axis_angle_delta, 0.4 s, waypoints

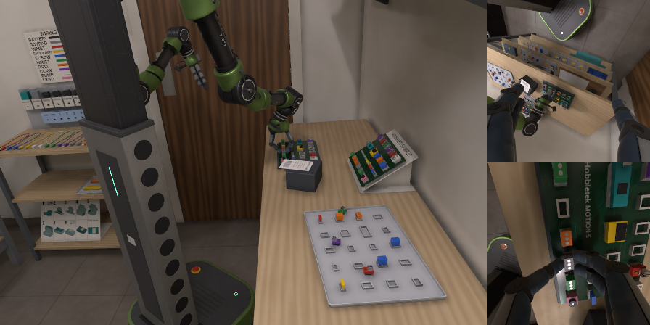R 514 -182 40, 6 -11 -99, 58 -80 12, 13, tips 0 -15 144, 12 15 146, -12 15 146. L 442 190 317, 0 -48 -88, 68 64 -36, 126, tips 0 75 145, 12 -74 147, -12 -74 147. Base. Camera -617 -991 679, 66 61 -44, 64 -76 -10

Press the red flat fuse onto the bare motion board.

right position: -0.1 -0.1 1.1; gripper: 1.4; thumb: 0.0 0.0 0.0; index: 0.0 0.1 0.0; middle: 0.0 0.1 0.0
left position: 0.0 0.0 0.0
base: 0.0 0.0 0.0
